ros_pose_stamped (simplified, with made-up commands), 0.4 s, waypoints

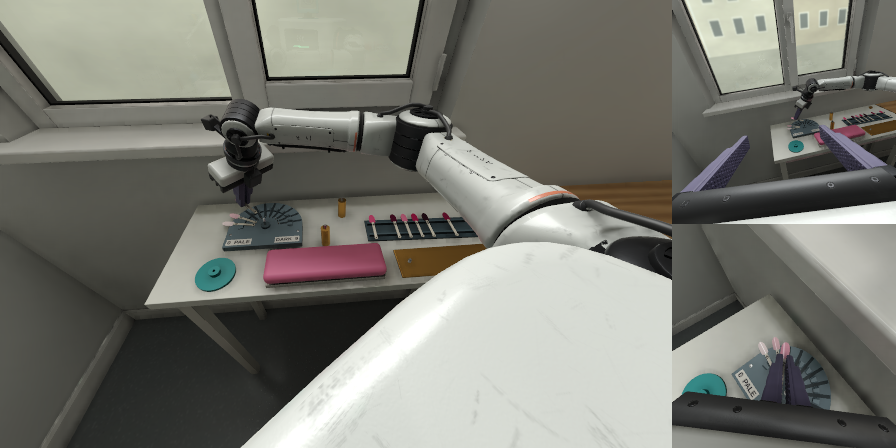R 659 -161 91, 45 8 -89, 17 -99 0, 6. L 327 238 367, 70 -64 -33, -67 -74 2, 128. Base. Head -40 45. Camera 133 -52 472, 55 -45 -70, -64 -77 0
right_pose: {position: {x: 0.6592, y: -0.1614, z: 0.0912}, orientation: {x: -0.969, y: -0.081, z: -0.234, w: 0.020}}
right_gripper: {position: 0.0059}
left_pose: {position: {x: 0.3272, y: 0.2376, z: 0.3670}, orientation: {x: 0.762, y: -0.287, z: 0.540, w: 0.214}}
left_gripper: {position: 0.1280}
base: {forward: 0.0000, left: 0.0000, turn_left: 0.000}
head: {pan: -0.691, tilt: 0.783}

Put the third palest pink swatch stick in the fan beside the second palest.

right_pose: {position: {x: 0.6909, y: -0.1669, z: 0.0532}, orientation: {x: -0.967, y: -0.081, z: -0.239, w: 0.021}}
right_gripper: {position: 0.0000}
left_pose: {position: {x: 0.3278, y: 0.2373, z: 0.3665}, orientation: {x: 0.762, y: -0.287, z: 0.540, w: 0.215}}
base: {forward: -0.0002, left: 0.0001, turn_left: 0.000}
head: {pan: -0.689, tilt: 0.782}
